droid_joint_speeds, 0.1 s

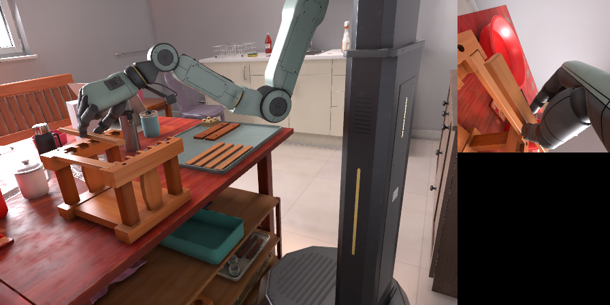R joints -62 17 109 5 -63 -47, 387 586 257, 57 30 -76, -17 95 25, 10, tips 18 35 149, 21 75 150, 8 54 76, -13 52 68. Torso joints 651. Base. Camera -407 902 469, 65 -66 -36, -73 -68 -9

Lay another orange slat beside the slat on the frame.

[-0.01, -0.12, -0.18, 0.01, 0.30, -0.03, 1.00, 0.000, 0.000, 0.000, 0.000, 0.000, 0.000, 0.000, 0.000, 0.000, 0.000, 0.000, 0.000, 0.001, 0.000, 0.000, 0.00]
